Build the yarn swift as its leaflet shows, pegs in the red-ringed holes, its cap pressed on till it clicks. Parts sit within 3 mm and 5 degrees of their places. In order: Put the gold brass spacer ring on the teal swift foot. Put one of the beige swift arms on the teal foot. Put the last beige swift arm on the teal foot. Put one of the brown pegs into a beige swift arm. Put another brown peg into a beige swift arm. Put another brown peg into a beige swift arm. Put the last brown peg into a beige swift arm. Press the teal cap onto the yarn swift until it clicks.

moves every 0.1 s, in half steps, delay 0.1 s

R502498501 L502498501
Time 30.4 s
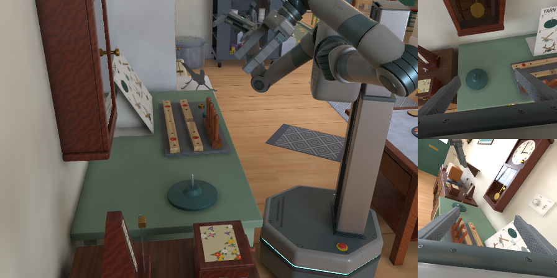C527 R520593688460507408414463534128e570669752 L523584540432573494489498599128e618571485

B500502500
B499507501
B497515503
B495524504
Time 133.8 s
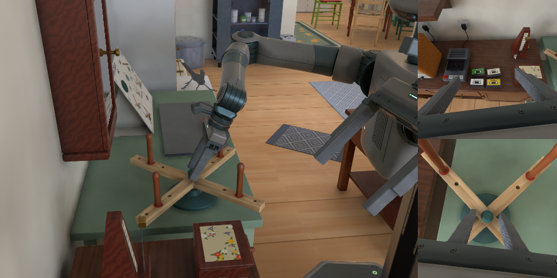C527 R488661513458590495488500599060e532585600 L551584382434573483472498596128e654571343

R538390505500500500506e515428511
R543378508
R547372507500500500507
R548370509
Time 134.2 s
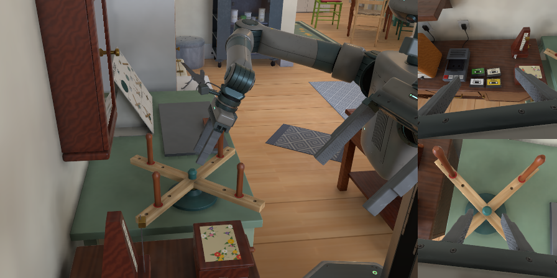C527 R494646514458590495488500599065e534576601 L552585382434573483472498596128e654571343

R547374507500500500506
R545380507e526424506
R539396507e525432502
R531418507
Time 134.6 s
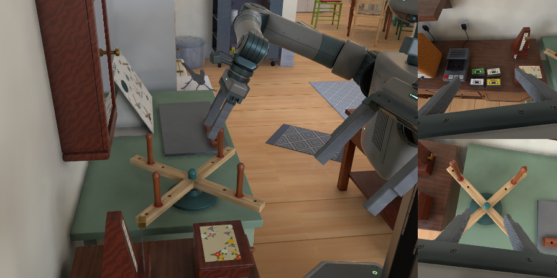C527 R501625515457590494488500599078e538563603 L552584382434573483472498596128e654571343

R520446505
R511472503
R505488503500500500503
hold
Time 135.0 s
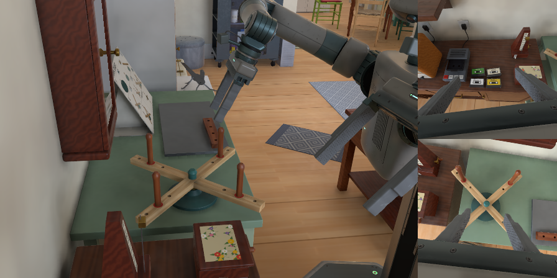C527 R505614515457590495488500599078e541556604 L552584382434573483472498596128e654571343

hold
hold
hold
hold
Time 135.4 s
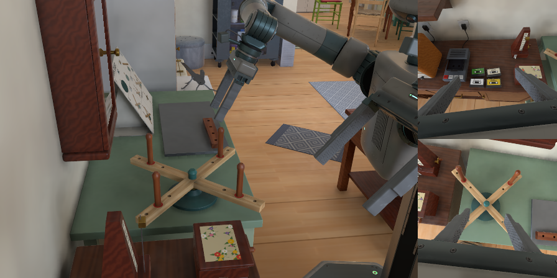C527 R505614515458590495488500599081e541556604 L552584382434573483472498596128e654571343

hold
hold
hold
hold
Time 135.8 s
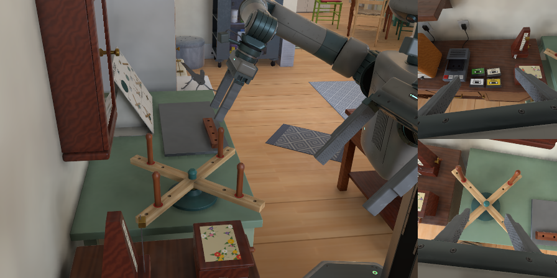C527 R505614515458590495488500599081e541556604 L552584382434573483472498596128e654571343

done
